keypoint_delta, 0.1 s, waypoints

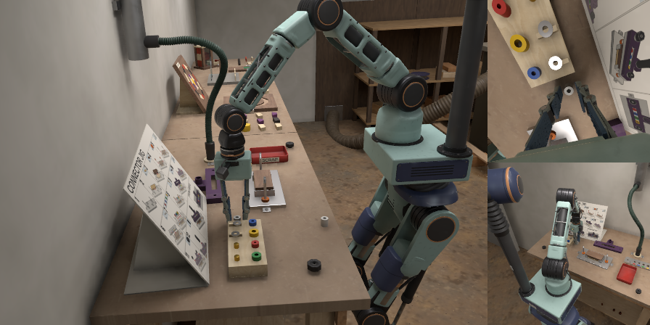R -50 610 1033, 0 100 0, -100 0 5, 32. Base. Camera 1503, -2 40 92, 100 5 0

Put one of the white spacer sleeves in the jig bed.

R500505500482501501516501500 B500501500
